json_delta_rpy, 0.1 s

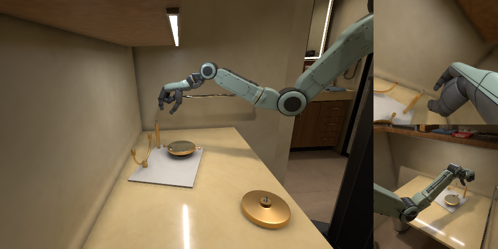R 753 -351 210, 32 -17 -93, 83 -43 36, 16, tips 19 32 148, 20 81 150, 8 52 90, -13 48 79. Base. Camera 812 502 426, -16 -93 -33, -98 19 -4

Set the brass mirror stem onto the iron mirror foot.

{"base": {"forward": 10.9, "left": 0.0, "turn_left": 0.1}}
